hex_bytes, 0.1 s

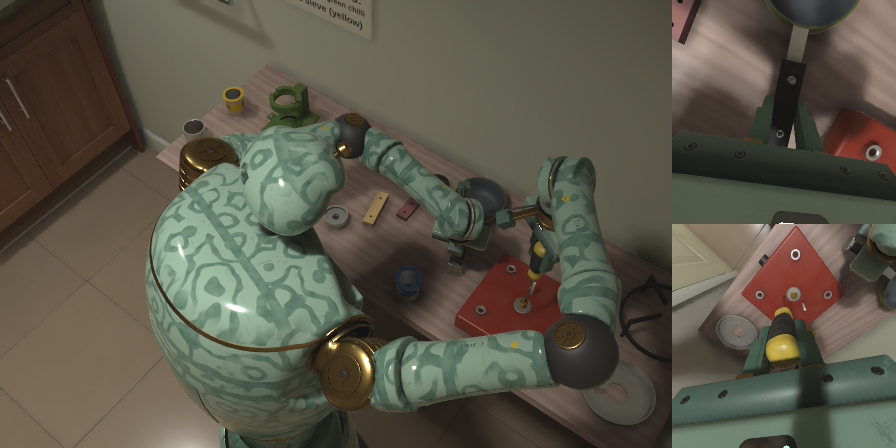R 318 1034 675, 1 100 0, -34 0 94, 28. L 221 1251 857, 14 92 35, 92 0 -39, 25. Base. Camera 1308, -3 81 59, 100 4 0

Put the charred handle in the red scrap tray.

800800800800800800FEE8208037B5800800800FFF800800800
